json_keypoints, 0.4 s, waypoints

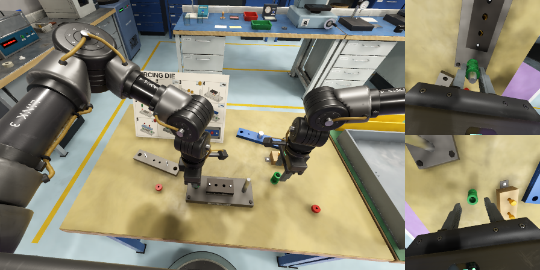R 455 -252 85, 0 0 -100, 100 0 0, 53. L 395 51 87, 0 0 -100, -100 0 0, 28. Base. Camera 128 6 629, 66 5 -75, 8 -100 0
{"right": {"points": [454.1, -252.0, 204.8, 418.2, -252.2, 84.6, 491.1, -252.0, 85.0]}, "left": {"points": [395.2, 51.1, 207.3, 371.1, 51.5, 87.4, 418.7, 51.3, 87.3]}, "base": [0.0, 0.0, 0.000]}

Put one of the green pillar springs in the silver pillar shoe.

{"right": {"points": [454.2, -252.0, 204.8, 418.1, -252.3, 84.7, 491.0, -252.1, 84.9]}, "left": {"points": [394.3, 51.7, 183.2, 384.2, 52.0, 63.2, 404.4, 51.9, 63.2]}}
